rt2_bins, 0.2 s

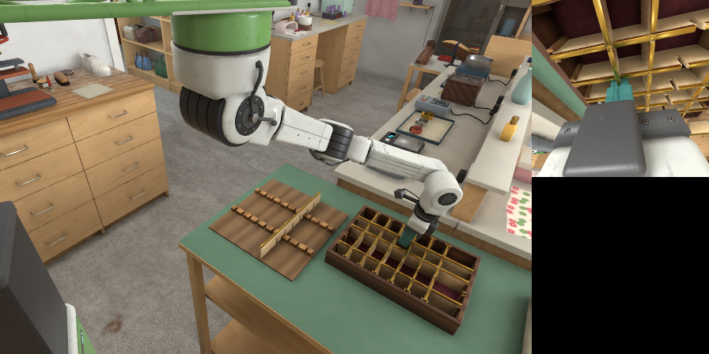R 884 -52 874, -7 16 -98, -90 -43 -1, 4. Base. Camera 151 -481 1616, 39 71 -59, 89 -45 4

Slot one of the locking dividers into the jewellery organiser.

0 128 128 123 128 128 128 255 128 128 128
